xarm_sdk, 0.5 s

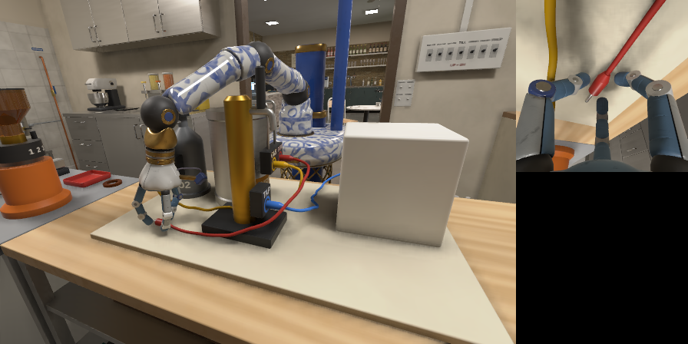R 700 -135 816, 9 -13 -99, 100 2 9, 38, tips 0 -26 146, 24 14 147, -23 14 147. Base. Camera 1049 306 1114, -84 -42 -34, -43 90 -4
arm.set_servo_cartesian([699.8, -135.2, 815.8, 174.7, 7.7, 90.2])
arm.set_gripper_position(225)
arm.move_thumb(0.0, -26.5, 146.1)
arm.move_index(23.5, 13.5, 146.7)
arm.move_middle(-23.1, 13.8, 146.9)
base.move(0.0, 0.0, 0.0)

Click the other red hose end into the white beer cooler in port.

arm.set_servo_cartesian([700.9, -135.9, 809.2, 174.5, 7.7, 90.2])
arm.set_gripper_position(202)
arm.move_thumb(0.0, -24.6, 146.6)
arm.move_index(20.5, 12.5, 146.7)
arm.move_middle(-20.1, 11.8, 146.9)
base.move(0.0, 0.1, 0.0)
